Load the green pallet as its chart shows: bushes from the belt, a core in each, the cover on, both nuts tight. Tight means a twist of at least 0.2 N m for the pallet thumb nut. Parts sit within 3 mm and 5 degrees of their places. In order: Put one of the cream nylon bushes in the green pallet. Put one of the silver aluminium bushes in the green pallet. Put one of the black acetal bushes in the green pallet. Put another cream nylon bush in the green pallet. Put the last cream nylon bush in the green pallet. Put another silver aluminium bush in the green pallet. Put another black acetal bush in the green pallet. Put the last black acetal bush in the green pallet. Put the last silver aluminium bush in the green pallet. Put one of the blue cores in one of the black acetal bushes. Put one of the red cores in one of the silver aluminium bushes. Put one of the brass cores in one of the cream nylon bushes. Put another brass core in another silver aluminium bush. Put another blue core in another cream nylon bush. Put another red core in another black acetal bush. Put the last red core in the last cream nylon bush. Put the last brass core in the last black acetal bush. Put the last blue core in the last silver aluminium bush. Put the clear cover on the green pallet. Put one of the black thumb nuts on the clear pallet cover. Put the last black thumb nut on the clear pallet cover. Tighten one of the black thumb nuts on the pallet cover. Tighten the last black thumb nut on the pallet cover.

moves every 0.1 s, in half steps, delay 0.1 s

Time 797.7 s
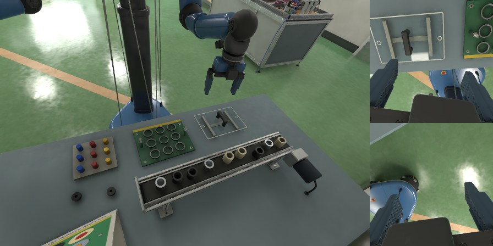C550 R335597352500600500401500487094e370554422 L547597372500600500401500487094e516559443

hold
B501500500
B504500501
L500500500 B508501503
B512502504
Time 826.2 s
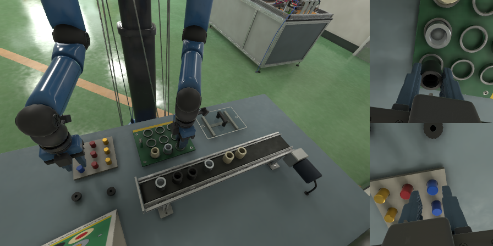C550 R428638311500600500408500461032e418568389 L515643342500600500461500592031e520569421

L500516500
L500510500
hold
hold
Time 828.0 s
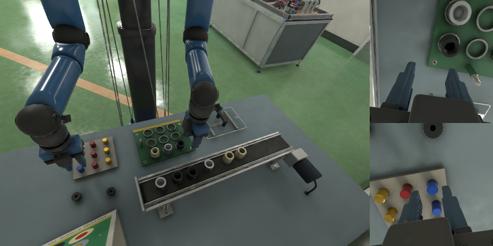C550 R428638311500600500408500461032e418568389 L532628337499600499461500592047e522568417

L585452472
L587456472
L589462472
L591470472
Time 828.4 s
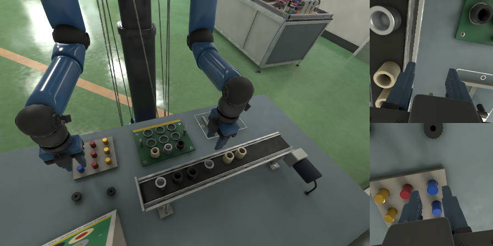C550 R428638311500600500408500461032e418568389 L551619330499600499461500592047e526566408

L591480472
L581486474
L564490480
L538494489
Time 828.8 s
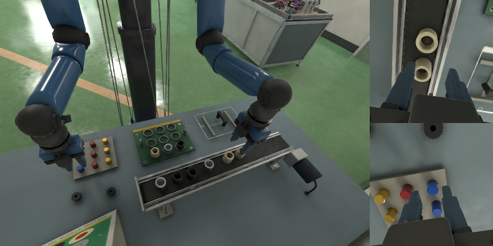C550 R428638311500600500408500461032e418568389 L566616325499600499461500592047e534563399

L516496498
L502498500
hold
hold
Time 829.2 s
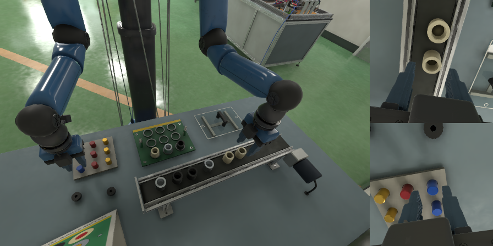C550 R428638311500600500408500461032e418568389 L568616325500600499461501592047e535562398

hold
L498524500
L498544500502500498500
L498544500
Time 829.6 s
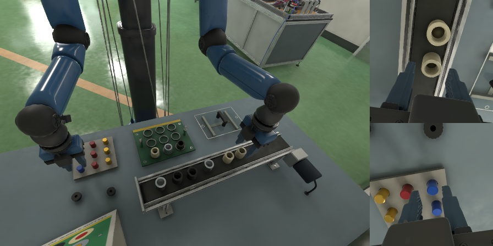C550 R428638311500600500408500461032e418568389 L568622325500600500461500592047e534562398

L500530500
L500516500
hold
hold
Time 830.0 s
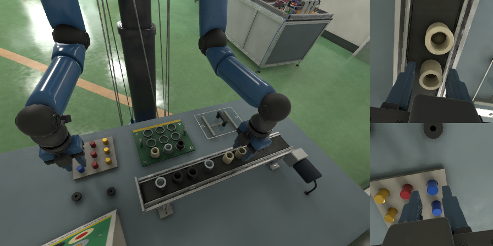C550 R428638311500600500408500461032e418568389 L568625325501600500461500592047e534562397

hold
L500500502500500500460
L500500502500500500460
L500498500500500500460
L500498500500500500460
L500500500500500500469
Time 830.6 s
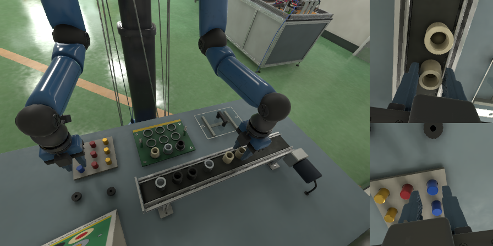C550 R428638311500600500408500461032e418568389 L568625325501600500461500592031e534562397

L500500500
L498486500
L496462502
L478452509
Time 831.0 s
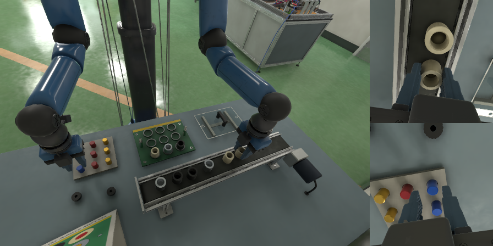C550 R428638311500600500408500461032e418568389 L567623325501600500461500592031e534563398

L448458517
L421474528
L403492535
L397506537
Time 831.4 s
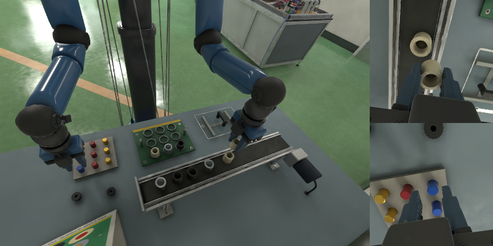C550 R428638311500600500408500461032e418568389 L552615330501600500461500592031e527566406

L395516535
L397522535
L399526535
L399528535
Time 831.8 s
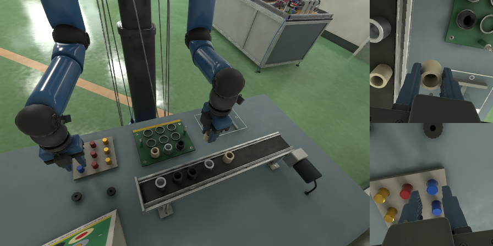C550 R428638311500600500408500461032e418568389 L532619337501600500461500592031e521568417

L397528537
L397526537
L399526535
L411524530
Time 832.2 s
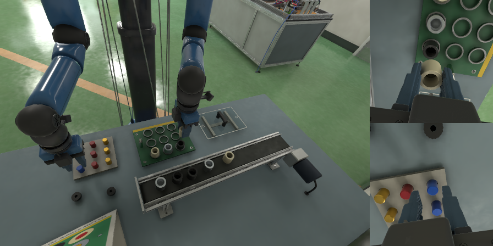C550 R428638311500600500408500461032e418568389 L510625345501600500461500592031e520569425

L431520524
L458512515
L482506506
hold
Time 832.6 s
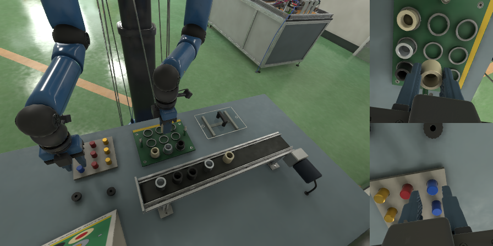C550 R428638311500600500408500461032e418568389 L497628349501600500461500592031e520569426

hold
hold
L500518498
L500540498
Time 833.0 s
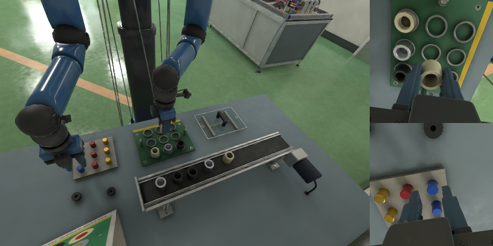C550 R428638311500600500408500461032e418568389 L497630349501600501461500592031e520569426

L500554498498500502500
L500558498
L500546500
L500530500
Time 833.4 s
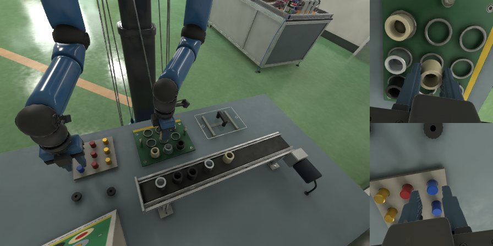C550 R428638311500600500408500461032e418568389 L497642349500600500461500592031e519569425

L500522500
L500516502
L500510500
hold
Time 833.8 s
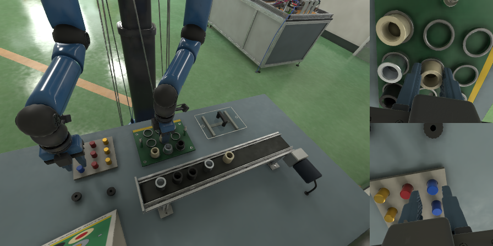C550 R428638311500600500408500461032e418568389 L497646349500600500461500592031e519569424

hold
L500500500500500500516
hold
hold
hold
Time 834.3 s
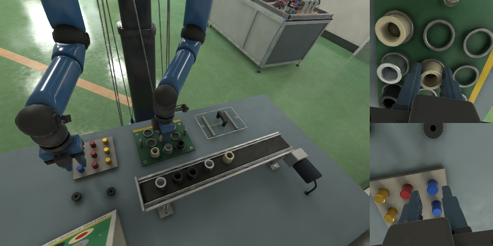C550 R428638311500600500408500461032e418568389 L497646349500600500461500592047e519569424

hold
hold
L500494500
L504478498
L512460494
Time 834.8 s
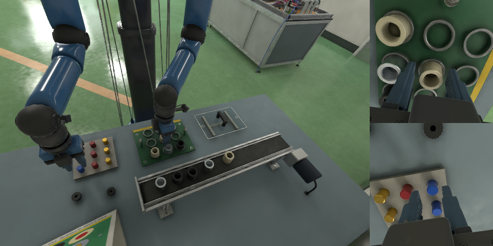C550 R428638311500600500408500461032e418568389 L497644349500600500461500592047e519569424

L536450483
L559450470
L573456462
L581462460
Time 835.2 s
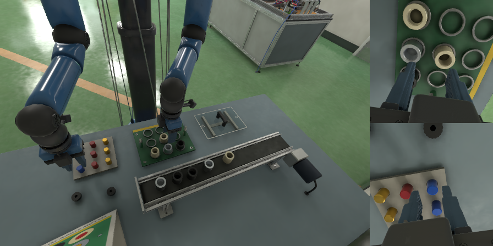C550 R428638311500600500408500461032e418568389 L509633343499600500461500592047e520569422

L583464458
L581464458
L581464460
L583464458
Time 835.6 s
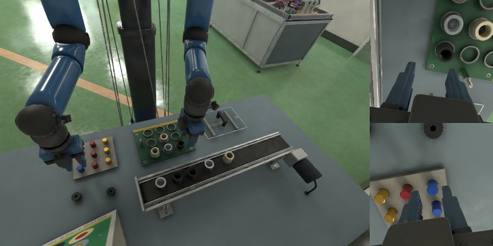C550 R428638311500600500408500461032e418568389 L527625334499600500461500592047e521568414

L583466458
L583468458
L583474458
L579478460
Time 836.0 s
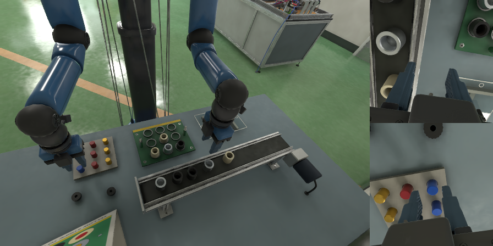C550 R428638311500600500408500461032e418568389 L543619326499600500461500592047e527565402

L565484468
L545488479
L522494489
hold
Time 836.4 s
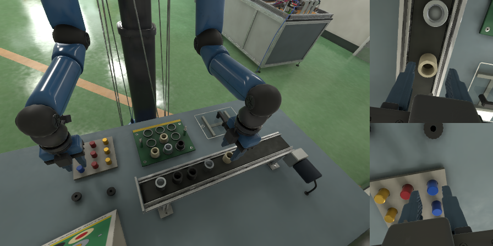C550 R428638311500600500408500461032e418568389 L555616319499600500461500592047e531562395

hold
hold
hold
L500522500
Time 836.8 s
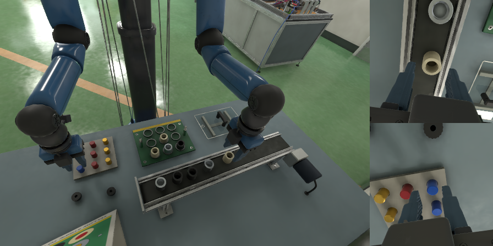C550 R428638311500600500408500461032e418568389 L555616319500600500461500592047e531562395

L500544500
L500542500
L500530500
L500516500
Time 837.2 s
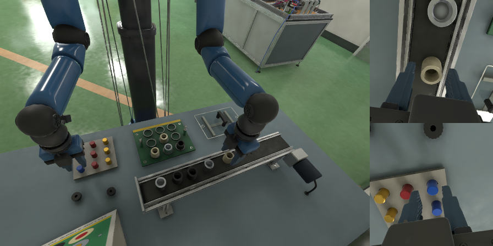C550 R428638311500600500408500461032e418568389 L555624319500600500461500592047e531562395

hold
hold
L500498502500500500460
L500500502500500500460
L500500500500500500460
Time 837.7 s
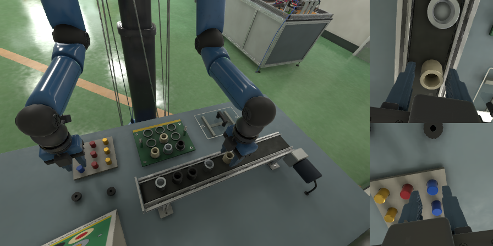C550 R428638311500600500408500461032e418568389 L555625319500600500461500592045e531562395

L500500500500500500462
hold
hold
L500496500
L496480504
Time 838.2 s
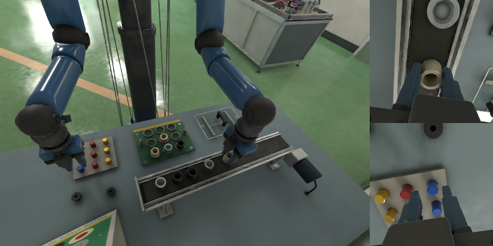C550 R428638311500600500408500461032e418568389 L555625319500600500461500592031e531562395

L490466510
L469472529
L447484547
L434498562
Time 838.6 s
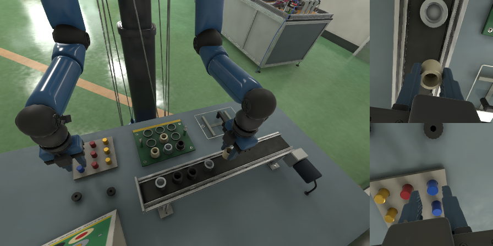C550 R428638311500600500408500461032e418568389 L551620324500600500461500592031e528565402

L428510566
L428516568
L428516568
L428516568
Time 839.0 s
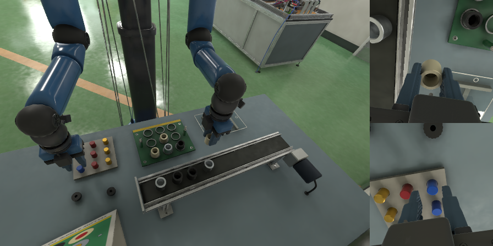C550 R428638311500600500408500461032e418568389 L533622340500600499461501592031e522568419

L428514566
L428514568
L428516568
L428516566
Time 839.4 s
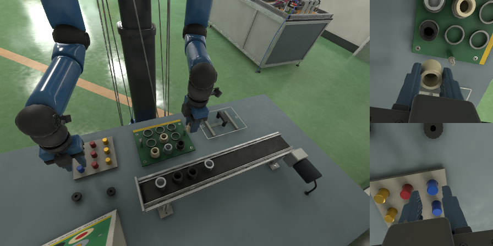C550 R428638311500600500408500461032e418568389 L519625353500600500461500592031e521569435

L432514562
L445512549
L461508535
L480504517
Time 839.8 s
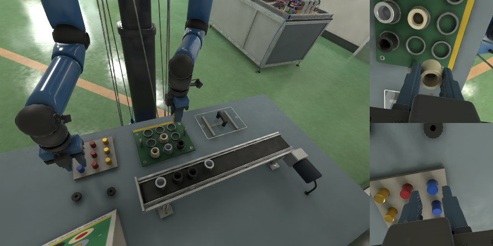C550 R428638311500600500408500461032e418568389 L505628366500600500461500592031e524567444

hold
L500500500
hold
L500502500
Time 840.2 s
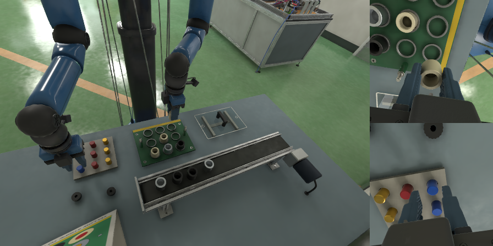C550 R428638311500600500408500461032e418568389 L504628367500600500461500592031e525567444

L498520500
L498540502
L498554502
L500560500
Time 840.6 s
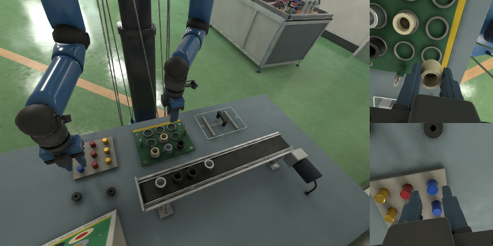C550 R428638311500600500408500461032e418568389 L504634367500600500461500592031e524568444

L500548500
L500530500
L500520500
L500516500
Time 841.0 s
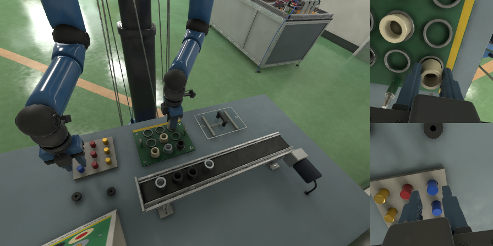C550 R428638311500600500408500461032e418568389 L504644367500600500461500592031e524568442

L500510500
hold
hold
L500500500500500498516
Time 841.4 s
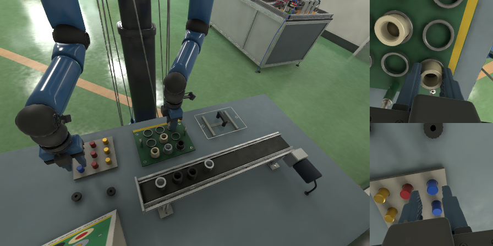C550 R428638311500600500408500461032e418568389 L504645367500600500461500592031e524568442

hold
hold
hold
hold
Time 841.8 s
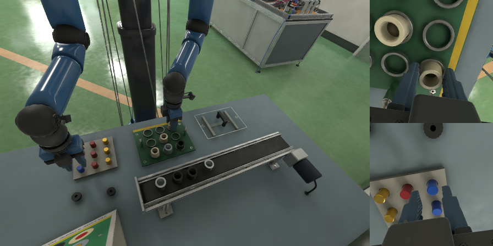C550 R428638311500600500408500461032e418568389 L504646367501600500461500592047e524568442

hold
L500496500
L500476498
L504454494
L515442476
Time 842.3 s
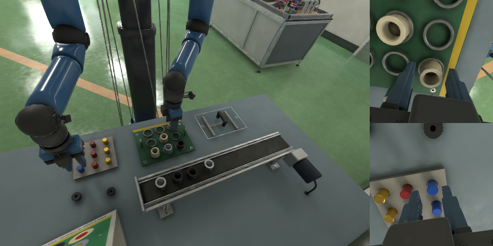C550 R428638311500600500408500461032e418568389 L504642367501600500461500592047e524568443

L527440453
L536448433
L544460423
L548468419
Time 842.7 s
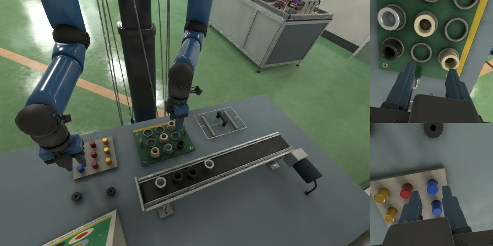C550 R428638311500600500408500461032e418568389 L512629353500600500461500592047e521569432

L548472419
L548470417
L548470417500500500500
L548470419
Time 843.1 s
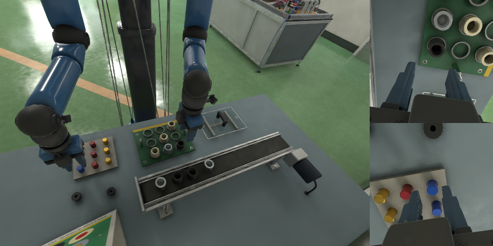C550 R428638311500600500408500461032e418568389 L521623337500600500461500592047e521568414

L548472419
L548476419
L546480421
L536484437
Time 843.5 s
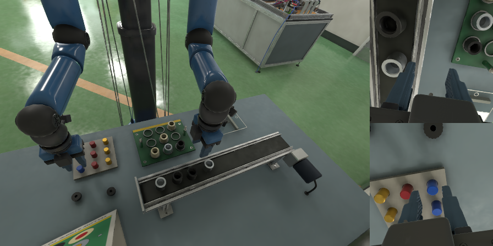C550 R428638311500600500408500461032e418568389 L533618317500600500461500592047e524563396

L525488457
L513492478
hold
hold
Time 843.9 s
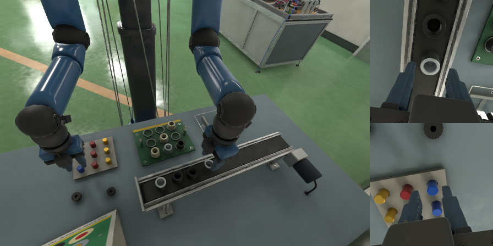C550 R428638311500600500408500461032e418568389 L537616310500600500461500592047e526560390

hold
hold
hold
L500524500
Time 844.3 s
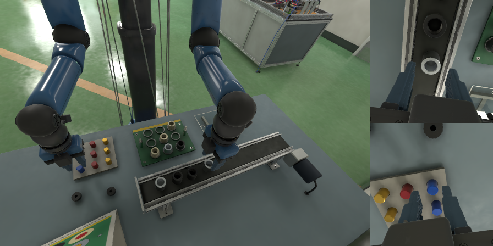C550 R428638311500600500408500461032e418568389 L536616310500600500461500592047e526560390

L500544500
L500542502
L500528500
L500516500
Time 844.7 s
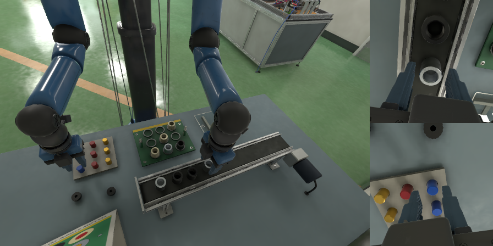C550 R428638311500600500408500461032e418568389 L536625311500600500461500592047e526560390

hold
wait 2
L500500502500500500460
L500500500500500500460
L500498500500500500460
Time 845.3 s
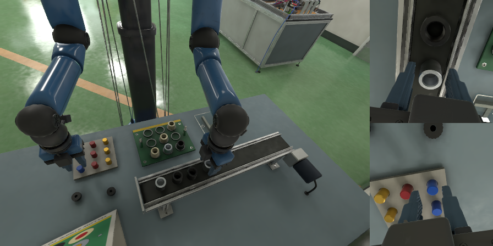C550 R428638311500600500408500461032e418568389 L536625311500600500461500592047e526560390

L500498500
L500500500500500500460
L500500500500500500469
L500498502
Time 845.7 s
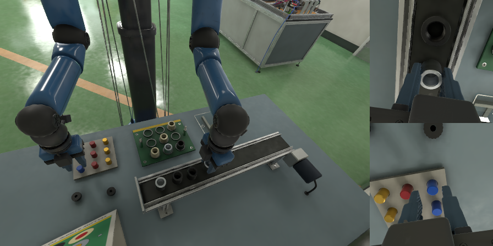C550 R428638311500600500408500461032e418568389 L536625311500600500461500592031e526560389

L496480506
L490464514
L475472539
L460490567
